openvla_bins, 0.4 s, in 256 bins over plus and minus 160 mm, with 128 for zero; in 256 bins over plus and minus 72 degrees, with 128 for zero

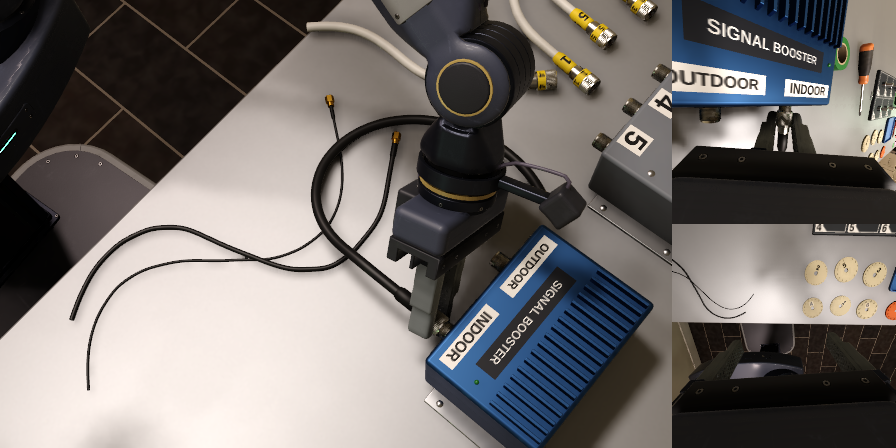R -345 96 512, 9 38 92, -58 77 -26, 110. L 83 79 758, -11 86 50, -59 35 -73, 19. Camera 780, -9 -38 -92

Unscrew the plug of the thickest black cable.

128 128 128 128 128 128 255 128 127 128 111 115 134 0
